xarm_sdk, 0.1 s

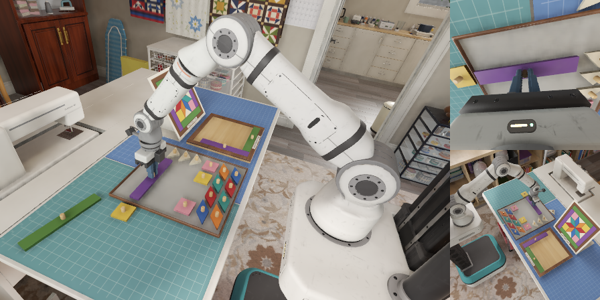R 651 -77 41, 0 0 -100, -9 -100 0, 12. Base. Camera 270 488 662, 18 -78 -59, -94 -31 12
arm.set_servo_cartesian([651.2, -77.2, 40.7, 179.8, -0.1, -5.0])
arm.set_gripper_position(90)
base.move(0.0, 0.0, 0.0)

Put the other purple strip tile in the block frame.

arm.set_servo_cartesian([650.1, -81.6, 65.2, 179.8, -0.1, -5.5])
arm.set_gripper_position(0)
base.move(-0.1, 0.0, 0.0)
